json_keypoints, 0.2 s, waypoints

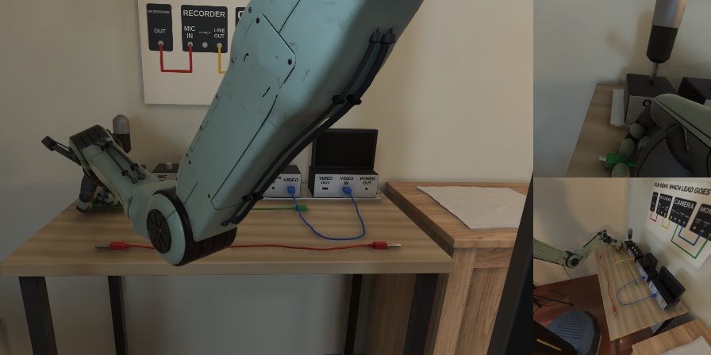R 749 -374 807, 47 2 -88, 10 -99 3, 3, tips 22 39 129, 24 70 131, 8 52 90, -13 48 80. Base. Camera 60 289 1163, 32 -90 -30, -94 -34 3
{"arm": {"points": [691.6, -377.4, 912.7, 747.3, -362.8, 806.7, 749.7, -386.1, 807.4], "thumb": [22.1, 38.7, 128.6], "index": [24.2, 69.8, 131.2], "middle": [8.0, 52.4, 89.6], "ring": [-13.4, 48.1, 79.5]}, "base": [0.0, 0.0, 0.000]}

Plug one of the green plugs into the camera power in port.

{"arm": {"points": [598.8, -384.4, 994.3, 647.4, -402.3, 885.6, 642.8, -421.5, 888.5], "thumb": [24.0, 56.9, 119.9], "index": [27.6, 51.1, 120.6], "middle": [8.0, 52.3, 83.2], "ring": [-13.4, 48.8, 74.1]}}
